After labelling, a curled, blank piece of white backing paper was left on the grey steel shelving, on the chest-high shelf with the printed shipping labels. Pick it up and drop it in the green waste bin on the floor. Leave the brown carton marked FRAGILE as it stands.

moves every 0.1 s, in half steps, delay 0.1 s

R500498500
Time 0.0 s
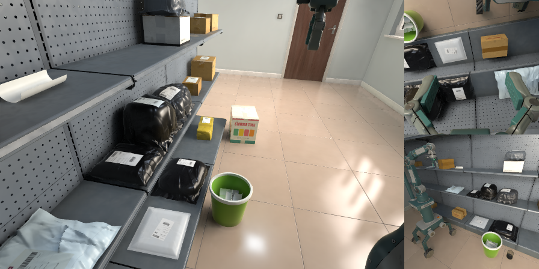C530 R546517358500600500467500406070

R486498503502494501500
R460500508505484504500
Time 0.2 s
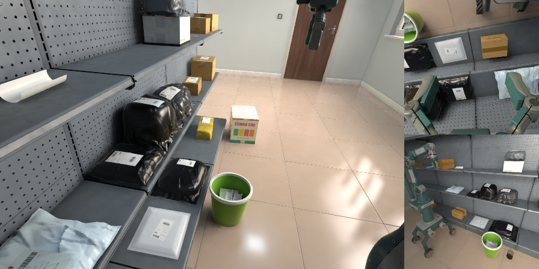C530 R546517358500600500467500405070

R436504513510476506500
R422506516512470507500
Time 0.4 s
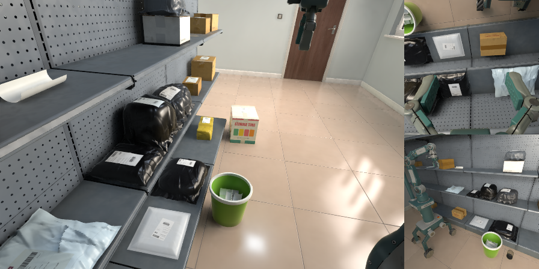C530 R538517359497600504477503403070

R413504517511468509500
R411504518513466510500
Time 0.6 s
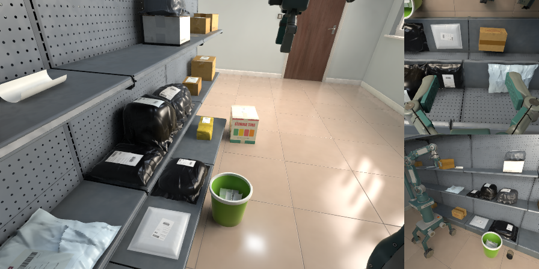C530 R531518361495600507486506401070

R411506518513466510500
R413506519513466510500
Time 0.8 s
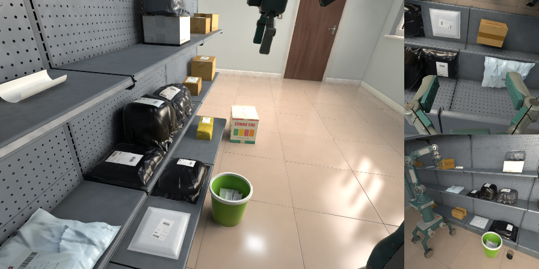C530 R521519363491599511499511401070

R412504521513466510500
R412504521513466510500
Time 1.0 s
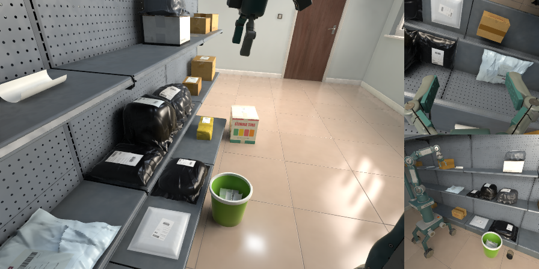C530 R511520365486598514511516402070

R412506521513466510500
R411506518515466510500
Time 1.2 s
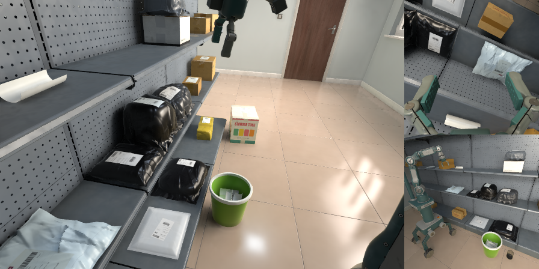C530 R501520367481597517523521405070

R411506518515464510500
R413504519513464510500
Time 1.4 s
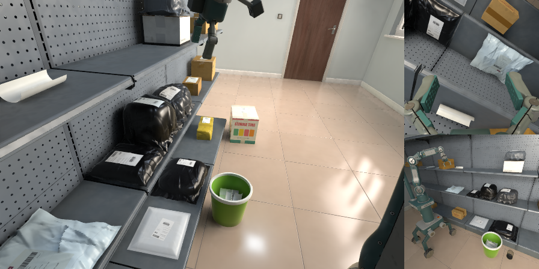C530 R489521370474594520538529412070

R413506519513466510500
R413506519513466510500
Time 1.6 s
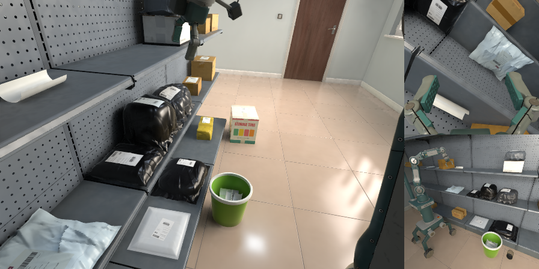C530 R482522372470593520545532417070

R413506519513466510500
R413506519513466510500
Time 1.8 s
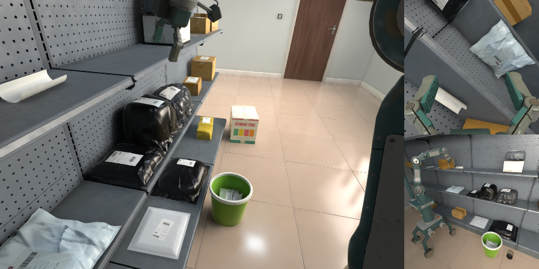C530 R472523374464591520554538425070

R413504519513466510500
R411504518513466510500
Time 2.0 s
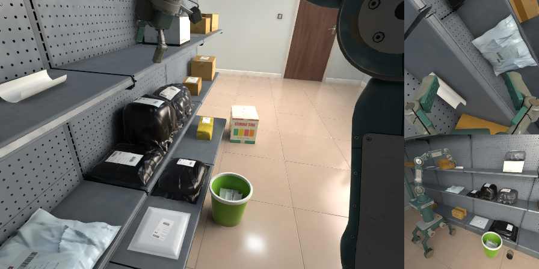C530 R462524376459589520562543435070

R412506516513466512500
R413506517513466512500
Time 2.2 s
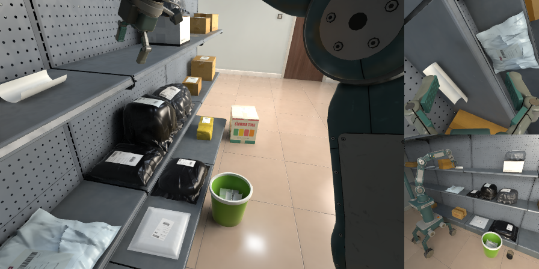C530 R452525378453587518569548446070

R414506515513466510500
R413506512513466510500
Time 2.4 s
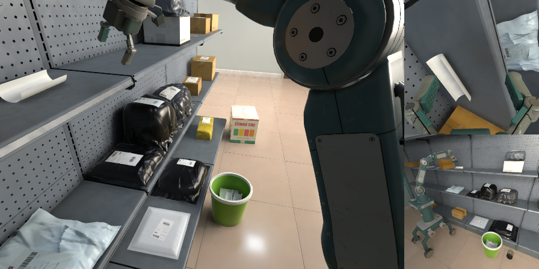C530 R442526380448584516573553457070

R413506512513466510500
R414506511513466510500
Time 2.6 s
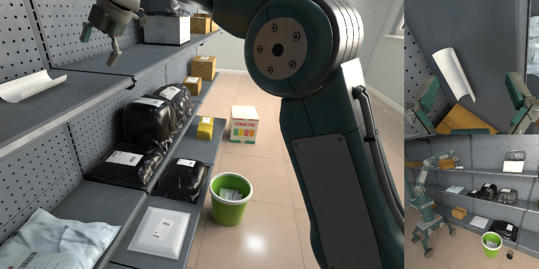C530 R432527381444582513576557470070

R424506506511470509500
R440504504510476508500
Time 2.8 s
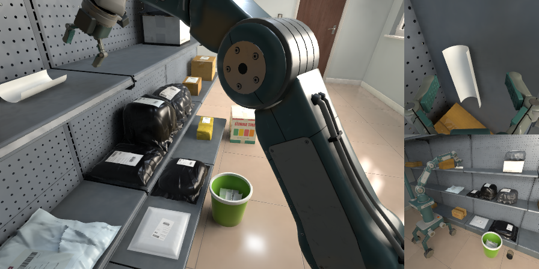C530 R422528382440579509578561483070

R464500503507486505500
hold
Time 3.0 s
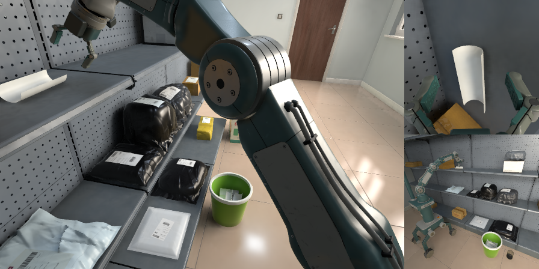C530 R416529383437578507577563491070

R501496498
hold
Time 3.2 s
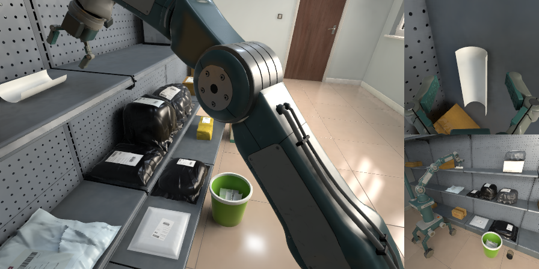C530 R416528383437578507577563492070

hold
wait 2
R505494498
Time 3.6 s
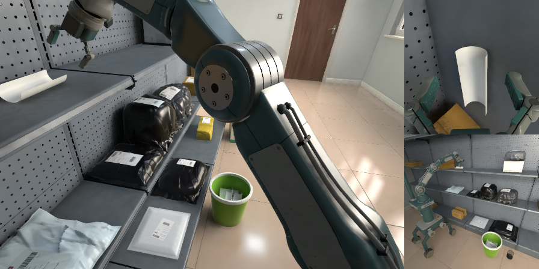C530 R415529383437577507577563492070

hold
hold
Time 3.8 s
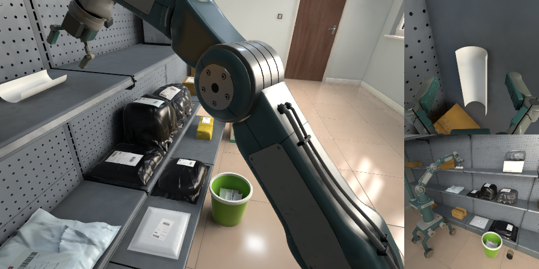C530 R416528383437577507577563492070

hold
R503498475499498493460
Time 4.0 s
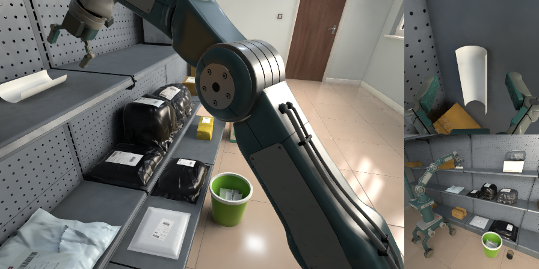C530 R416528383437577507577563492070

R503500454498498484460
R495512442499498476460
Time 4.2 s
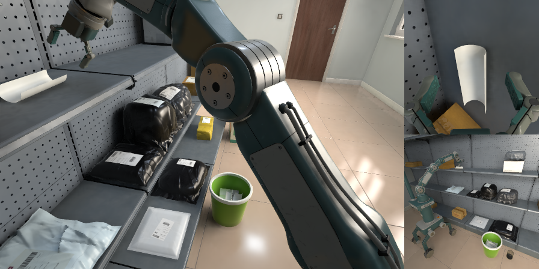C530 R416528381439579506578562492068

R486528445500498474500
R480536458498498484500
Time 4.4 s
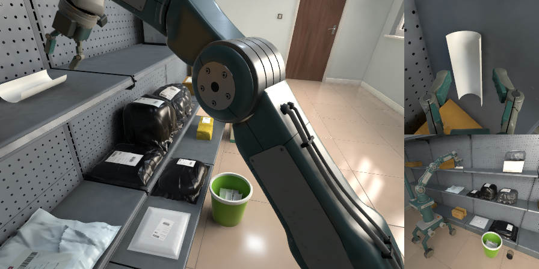C530 R415530375446584505583555492038

R483534474
R486526486501500498500
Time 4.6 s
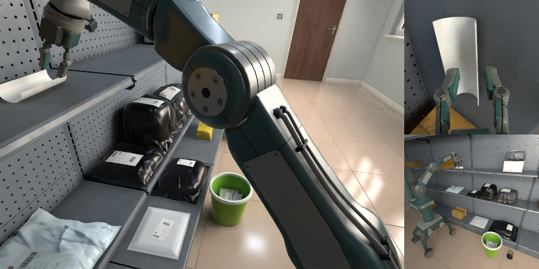C530 R412535369452588504587548492028

R491518494
R496510499
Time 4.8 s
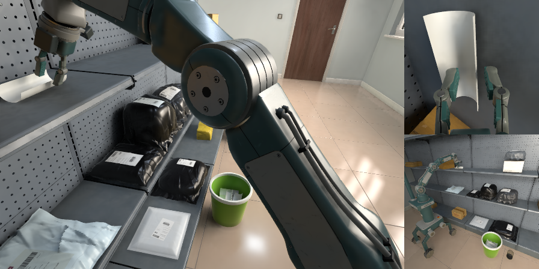C530 R411537368452588504587548492028

hold
hold
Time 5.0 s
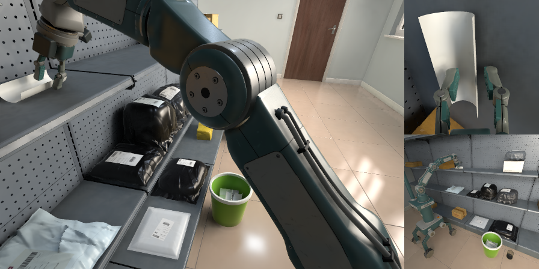C530 R410539368452588505588548492028

hold
R502498501500500500472
hold
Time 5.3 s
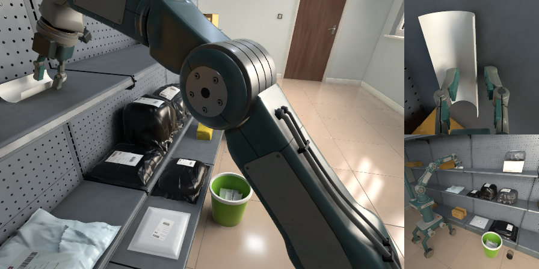C530 R410539368452588505588548492028

hold
hold
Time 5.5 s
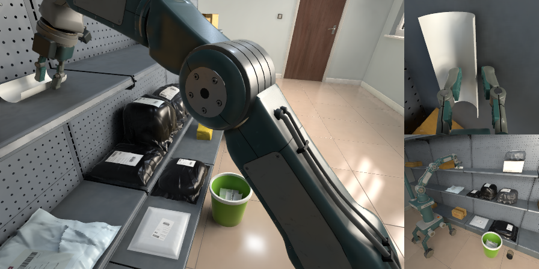C530 R410539368453588504588548492015

R503496499
hold
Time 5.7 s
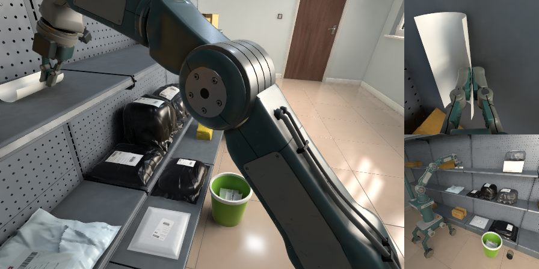C530 R410539368453588505588548492001

R511486500
R522468498
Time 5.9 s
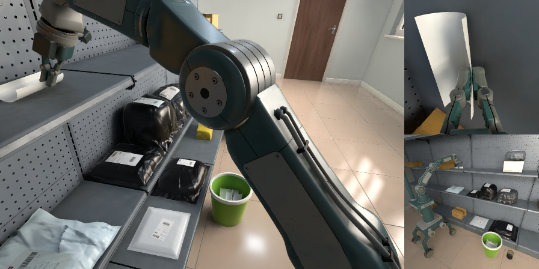C530 R410539368452588505588548492001

R544452503
R571446511
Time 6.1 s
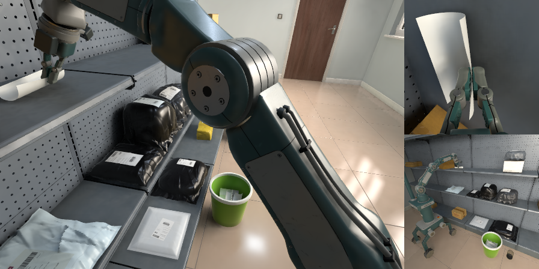C530 R412536368452588504588548492001

R592452518
R601466521
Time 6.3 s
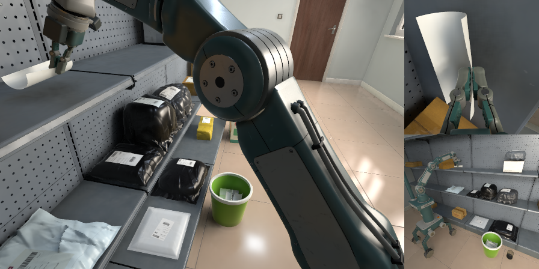C530 R422529370452588505587548492001

R603478522
R605486523
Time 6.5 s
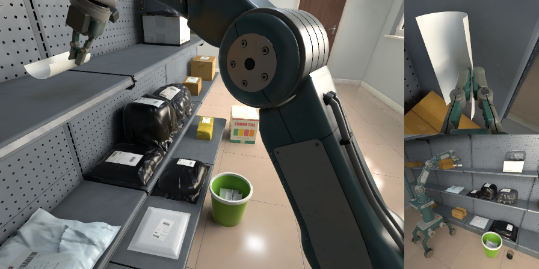C530 R430527372452588505587548492001

R595490521
R579492517
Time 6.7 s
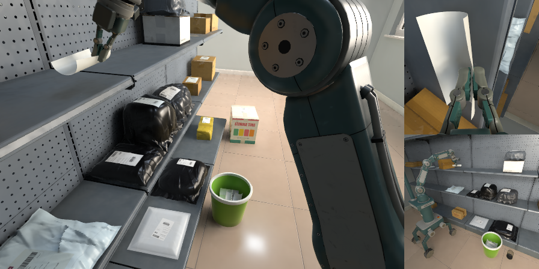C530 R442526374452588504587548492001

R552494510
R525496503
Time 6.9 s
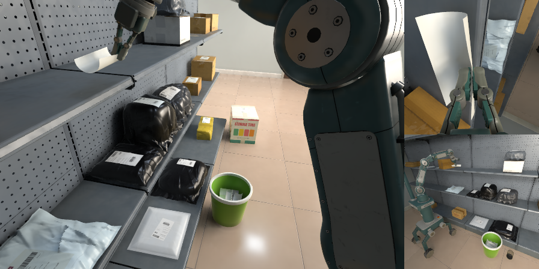C530 R451525376452588504587548492001

hold
hold
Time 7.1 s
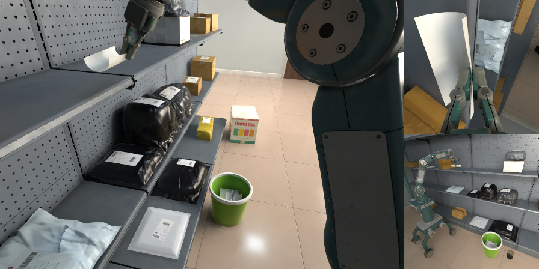C530 R454525377452588504587548492001

hold
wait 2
B500495500
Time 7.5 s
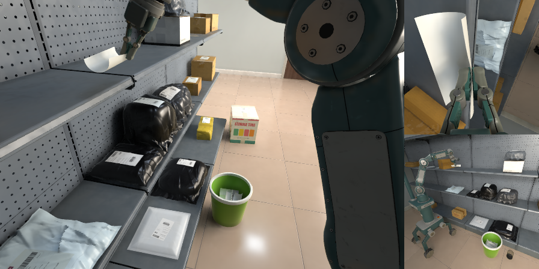C530 R453525377452588504588548492001

B501487500
B502478500
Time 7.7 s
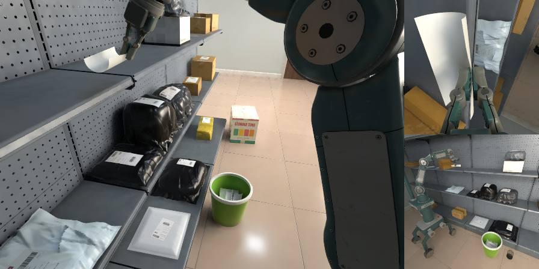C530 R453525377453588505588548492001

B502469500
B502461500
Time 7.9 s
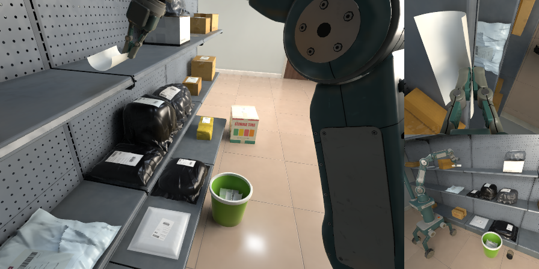C530 R455525382453588505588548493001

B503454500
B504448500
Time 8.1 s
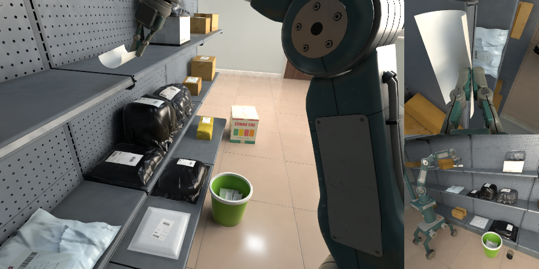C530 R457525389453588505588548492001

B504443500
B504439500
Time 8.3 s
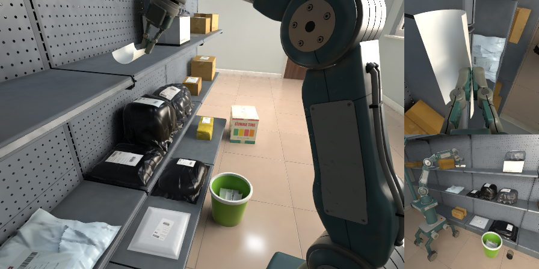C530 R461525404453588505588548492001

B504436500
B505433499
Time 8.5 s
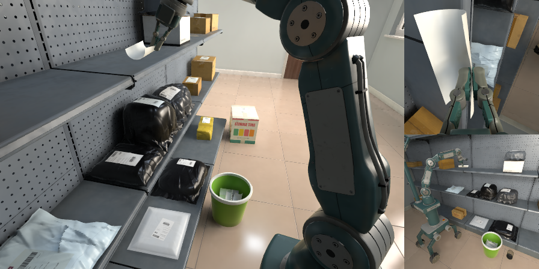C530 R464525414453588505588548492001

B505432499
B505432500
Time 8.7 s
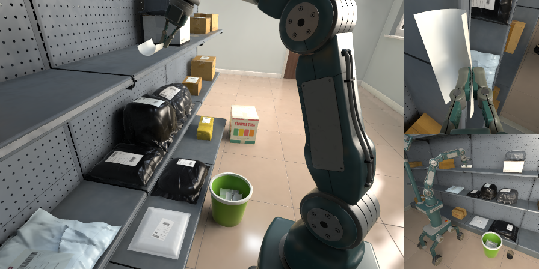C530 R469525432452588505588548492001

B504434500
B504436500
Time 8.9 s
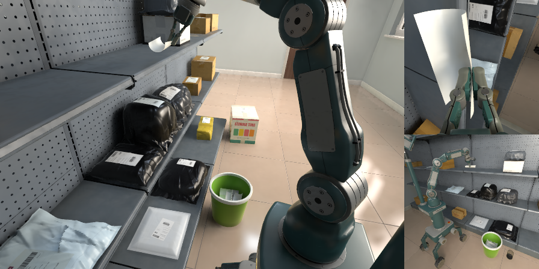C530 R472525443452588505588548492001

B504439500
B504444500
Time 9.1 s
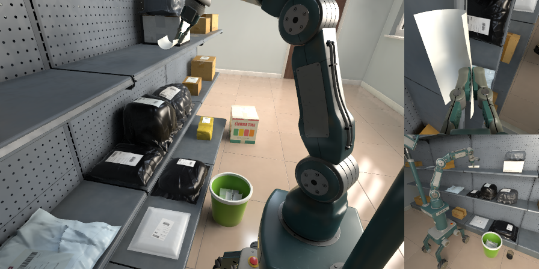C530 R477525457452588505588548492001

B503450500
B503456500
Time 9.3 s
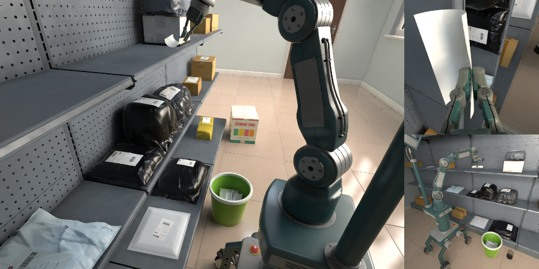C530 R480525470452588504588548492001

B503464500
B502472500
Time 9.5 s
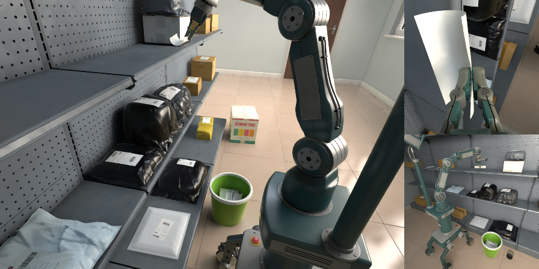C530 R483525479452588504587548492001

B501480499
B501488499
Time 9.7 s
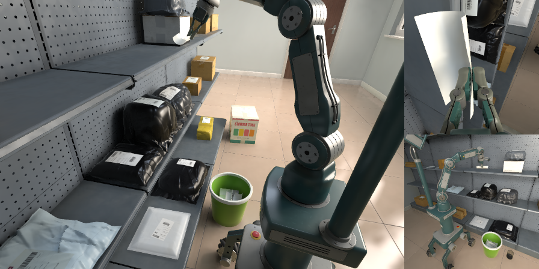C530 R485525487452588504588548492001

hold
hold
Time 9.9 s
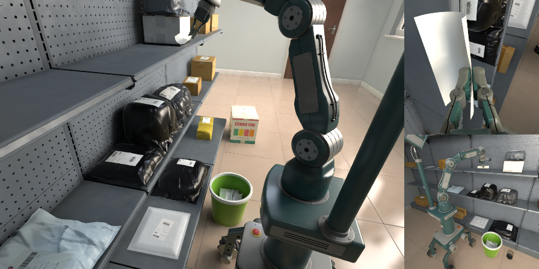C530 R486525489452588504587548492001

hold
hold
